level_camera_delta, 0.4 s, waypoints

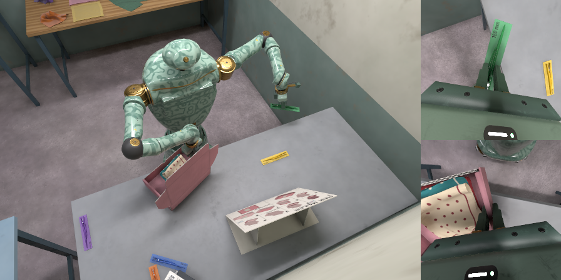R -85 1186 678, 0 100 0, 68 0 74, 9. L 438 1098 966, 30 95 -4, -14 0 -99, 13. Base. Camera 2039, 1 84 55, 100 -1 0

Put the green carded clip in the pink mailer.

R623499460500533500497 L501500500500500500497 B500500500
